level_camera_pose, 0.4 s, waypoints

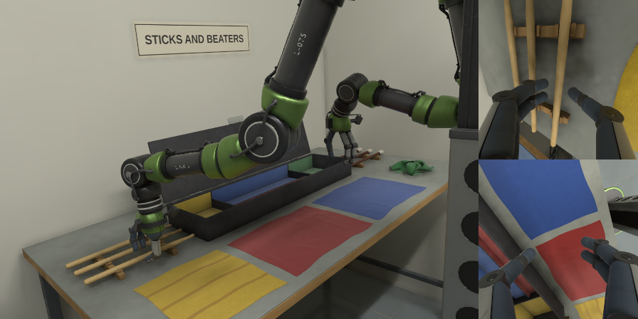R 304 311 1209, 1 100 0, 39 0 -92, 70, tips 0 -44 145, 12 43 146, -12 43 146. L -287 451 919, -35 86 36, 59 50 -63, 30, tips 0 24 146, 12 -23 146, -12 -23 146. Base. Camera 1295, -2 24 97, 100 8 0
R576578552501600500539500408070t500500500i500500500m500500500 L428613480465586536559550437030t500500500i500500500m500500500 B500500500

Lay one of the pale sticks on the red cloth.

L427616481465586536559550437029
